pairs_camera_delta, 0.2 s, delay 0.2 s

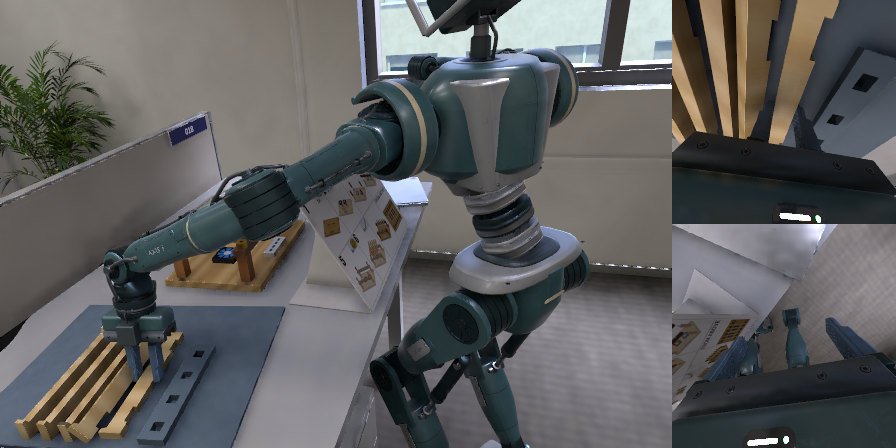R 241 -214 1323, 9 90 43, 82 -31 48, 110. L -336 267 857, 6 97 24, 99 -3 -14, 28. Base. Camera 605, -9 -90 -43

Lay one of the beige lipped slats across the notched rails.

L: position x=+2 y=-4 z=-2 grip=-11 | base forward=+0 left=+0 turn_left=+0.0
